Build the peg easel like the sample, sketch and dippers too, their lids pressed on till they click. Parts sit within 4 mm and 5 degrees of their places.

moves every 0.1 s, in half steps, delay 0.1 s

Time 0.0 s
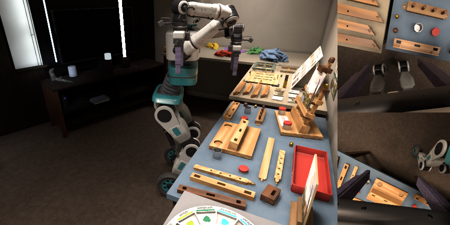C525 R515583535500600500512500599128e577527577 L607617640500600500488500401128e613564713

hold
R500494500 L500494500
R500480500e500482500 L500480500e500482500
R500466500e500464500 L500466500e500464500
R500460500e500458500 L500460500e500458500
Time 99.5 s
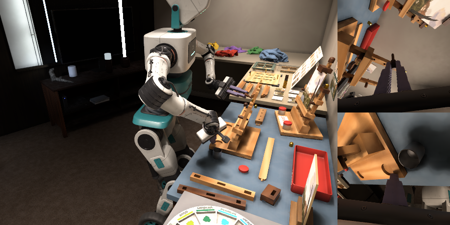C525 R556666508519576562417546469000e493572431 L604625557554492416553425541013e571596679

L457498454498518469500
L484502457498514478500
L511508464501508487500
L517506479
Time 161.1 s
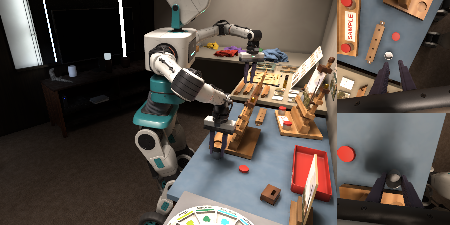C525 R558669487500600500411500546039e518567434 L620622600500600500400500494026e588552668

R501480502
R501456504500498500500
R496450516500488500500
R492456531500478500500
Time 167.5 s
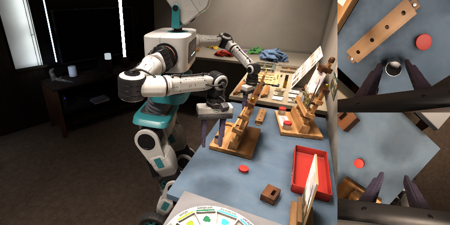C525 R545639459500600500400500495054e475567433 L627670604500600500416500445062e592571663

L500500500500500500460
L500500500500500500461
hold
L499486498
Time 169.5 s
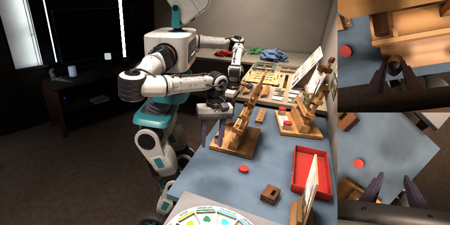C525 R545639459500600500400500495054e475567433 L585660553501600501454501411039e602572623

L497516495
L500504500498500501500
hold
hold
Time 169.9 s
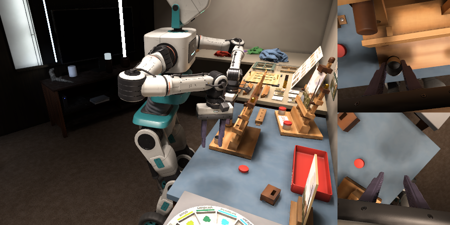C525 R545639459500600500400500495054e475567433 L585662552500600500455500411039e602573622

L500506500501500502500
L501512502
L501514502501500502500
L502514499
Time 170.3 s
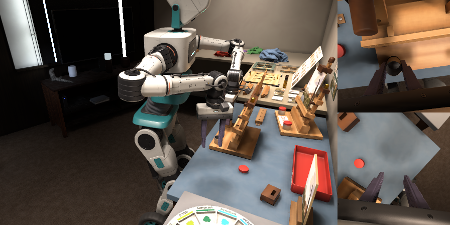C525 R545639459500600500400500495054e475567433 L585664553499600500455500411039e602574622

L500514500
L500512500
L500508500
hold
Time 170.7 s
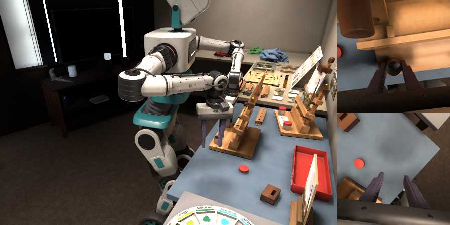C525 R545639459500600500400500495054e475567433 L585667552499600500455500411039e602576622

hold
L500502500500500500515
hold
hold
hold
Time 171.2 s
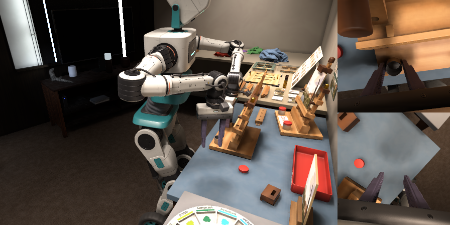C525 R545639459500600500400500495054e475567433 L585667552499600500455500411054e602576622

hold
hold
R515506500500498500510 L500486500
R538518502501494502500 L500462500
R559530505499492502500 L505446505
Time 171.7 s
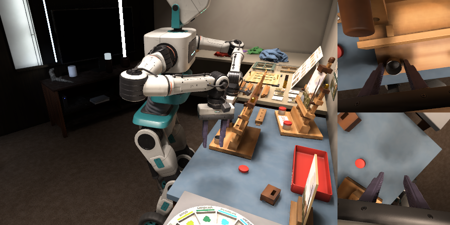C525 R549641459499600500400499493054e480565432 L585663552499600500455500411054e602574622

R577540508498490501500 L509440512
R586542510500490500500e608476500 L523446533e501462543
R587542510500488500500e605480505 L541460561e498466569
R589542507499488498500e599490513 L555470581e493474589
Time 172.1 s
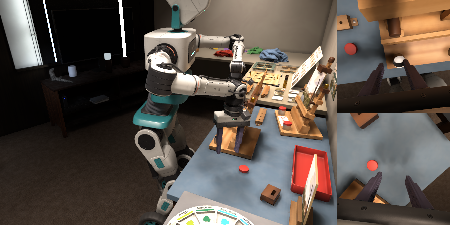C525 R567650461498600500401498485064e503560431 L590651560500600500455500411054e602567632

R585544508499488496500 L558472584
R568544507499490496500 L558474584
R540544504 L558472584
R517534502501498498500 L556472584
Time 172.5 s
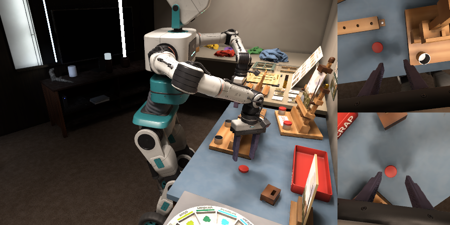C525 R581660462499600499402498478064e520562435 L603645579499600500455499411054e597563653

R504516501 L558472584e467482571
L551476573
L540482558
L524488537
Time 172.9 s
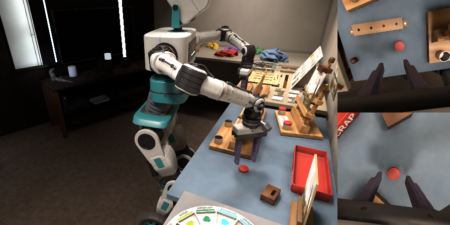C525 R582662462499600500403499478064e520563435 L614640595499600499455499411054e591560665

L510496516
hold
hold
L500500500
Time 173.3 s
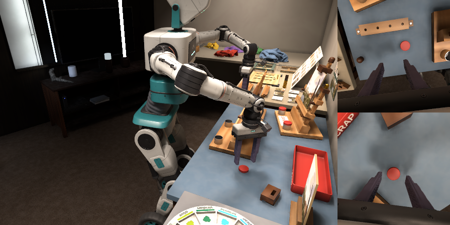C525 R582662462499600500402499478064e520563435 L615639597499600500455500411054e590560667

R502508499
R502522499
R500532500
R500532500499500498500
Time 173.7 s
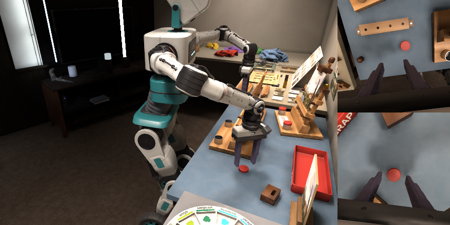C525 R582667462499600500402499478064e521565435 L615639597499600500455500411054e590560667

R500528500
R500524500
R500518500
R500508500
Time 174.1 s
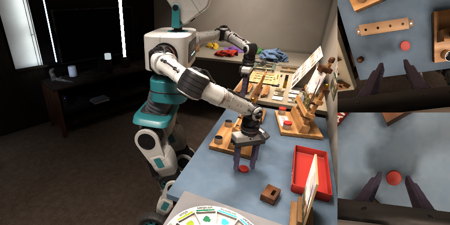C525 R582672462500600499402500478064e522567436 L615639597499600500455500411054e590560667

hold
R500500500500500500460
R500500500500500500460
R500500500500500500460
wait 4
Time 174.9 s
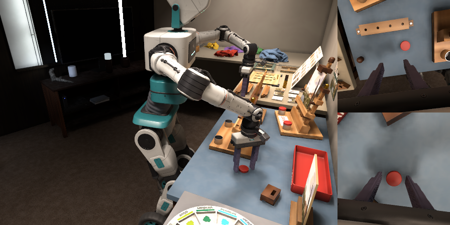C525 R582672462500600499402500478050e523567436 L615639597499600500455500411054e590560667

R500500500500500500460
R500500500500500500490
R500500500500500500490
R500496500500500500490
R496472501
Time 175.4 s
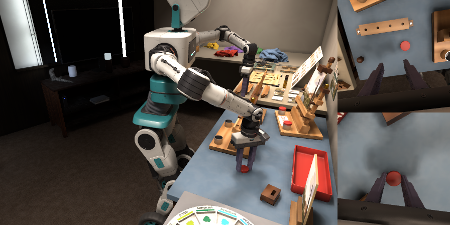C525 R582672462500600499402500478040e522567436 L615639597499600500455500411054e590560667

R491446505
R474434511501496502500e466470488 Le500502500
R451432517501494502500e448470485
R428438525501492502500e436480484
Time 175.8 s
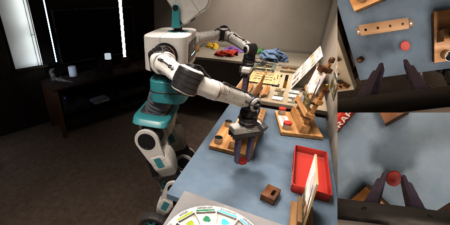C525 R576658464501600500403500476040e514561433 L615639597499600500455500411054e590561667

R414446533501490502500
R414450542501488502500
R421456554501488502500
R445470575501484502500
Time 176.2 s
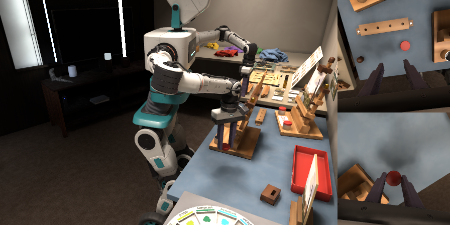C525 R558647474501600500405501467040e499561431 L615639597499600500455500411054e590560667

R473486594501480502500
R505506602501480502500e607480521
R527520600501480502500e632482535
R538526597502480501500e631496550
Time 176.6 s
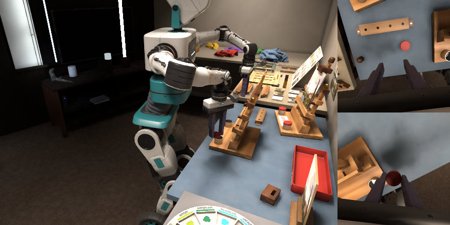C525 R557647495499600498412499453040e520557435 L615639597499600500455500411054e590561667

R539532593504484499500e613508553
R528540565501490498500e580518543
R515544533501494498500e542522524
R506530513
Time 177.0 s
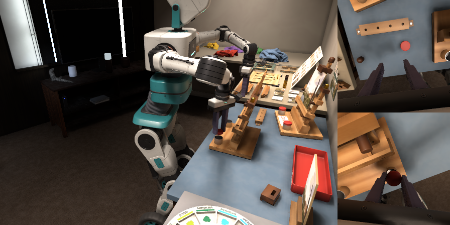C525 R563656509500600499416499446040e538560445 L615639597499600500455500411054e590561667

hold
hold
hold
R501508498
R501516498502500501500
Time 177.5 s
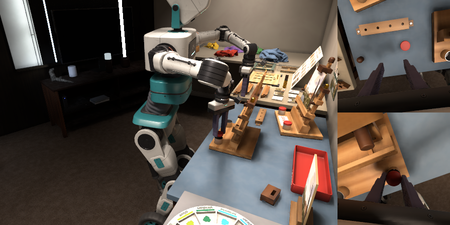C525 R563657510500600500416500445040e539561445 L615639597499600500455500411054e590561667

R502520499
R500520500
R500520500
R500520500
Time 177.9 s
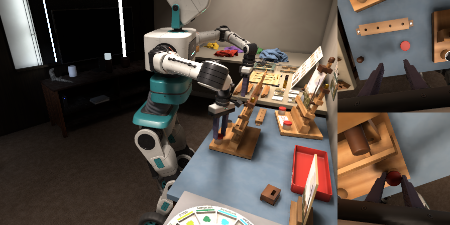C525 R564660510500600500416500446040e539563445 L615639597499600500455500411054e590560667

R500522500
hold
hold
R499510498
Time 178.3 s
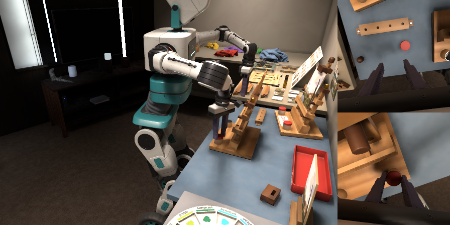C525 R564661510500600500416500445040e539563445 L615639597499600500455500411054e590561667

R499504498500500500516
R500502500
hold
hold
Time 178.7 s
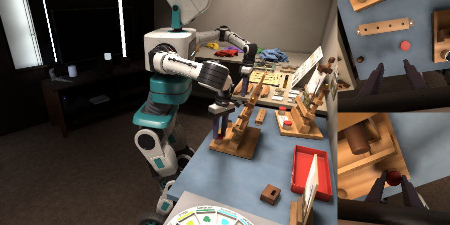C525 R564661510499600500416500445040e539563445 L615639597499600500455500411054e590561667

hold
hold
R500496500 L499502498500502500510
R499476498 L500518485500506500500
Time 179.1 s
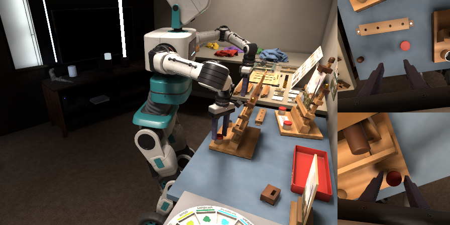C525 R564661510499600500416500445056e539563445 L615639597499600500455500411054e590561666

R499454498 L502536470500510500500
R498442494 L503550456499514498500
R493440483 L501560450499516498500e528520451
R485446452502500499500 L501564450499516498500
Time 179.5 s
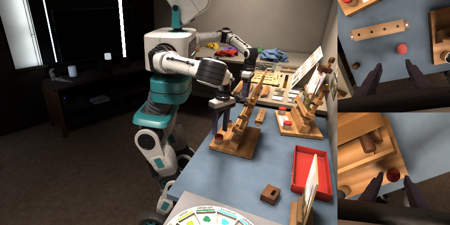C525 R563650509500600500416500445056e535557442 L616648590500600500447500415064e595565658

R476454424504500499500 L502560454499514498500
R472460412 L500550469499510498500
R472460412501500498500 L501538487
R470458413 L502522499
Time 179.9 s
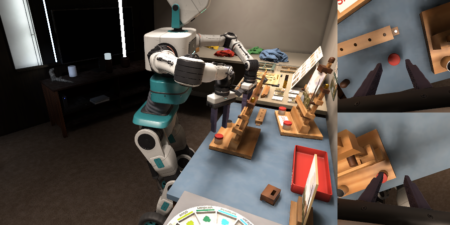C525 R558640492501600503416502445056e508557432 L616660581500600501440501420064e598570650

R469458409498500501500 L498508501
R471460408 L500500500500500500500
R471460408497500503500
R471458408
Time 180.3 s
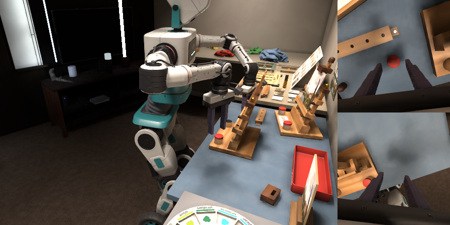C525 R552631472502600503416503445056e484562431 L616662582500600500440501420064e598571650

R472460412495500503500
R477468428
R484478446
R492488471
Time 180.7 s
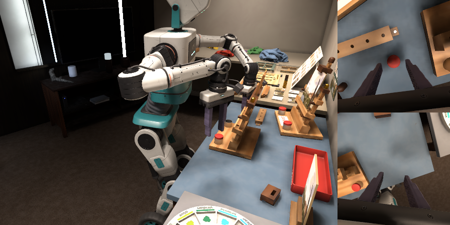C525 R546623455501600501416501445056e474566433 L616662581500600500440501420064e598571650

hold
R499500498
hold
R500500500 L500502500
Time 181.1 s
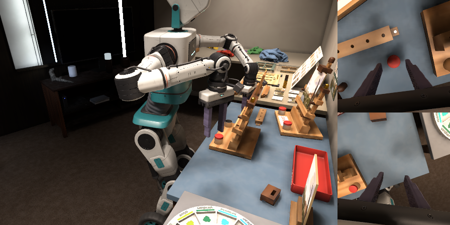C525 R545622453500600501416501445056e473566433 L616662582500600500440501420064e598571650

L498516501
L498530501498502501500
L500534500
L501532502
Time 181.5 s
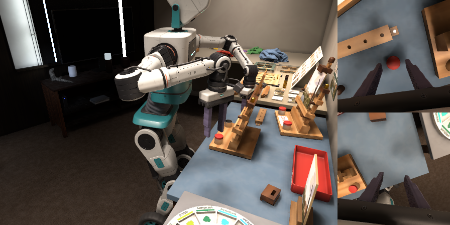C525 R545622453500600501416501445056e473566433 L616667582500600500439500421064e598574650

L500528500
L500524500e503506489
L500514500
hold
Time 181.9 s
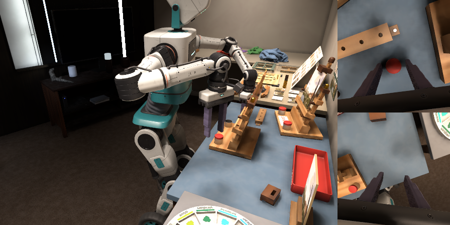C525 R545622453500600501416500445056e473567433 L616673582500600500439500421064e598575649

hold
L500500500500500500460
L500500500501500502460
L500500500501500502460
L500500500500500500460
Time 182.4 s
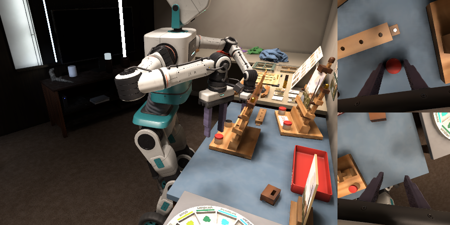C525 R545622453500600501416501445056e474566433 L616672582499600500439499421041e598575648

L500500500500500500490
L500500500500500500490
L500496500500500500490
L498472499
L494446493500498500500
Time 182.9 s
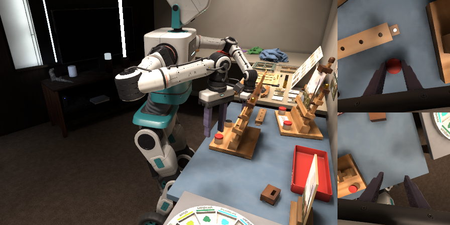C525 R545622453500600501416500445056e474566433 L616671582499600500439499421040e598574649

L480432480502496499500
L465428468502494499500
L450432451500492500500
L436442440501490502500e514470459
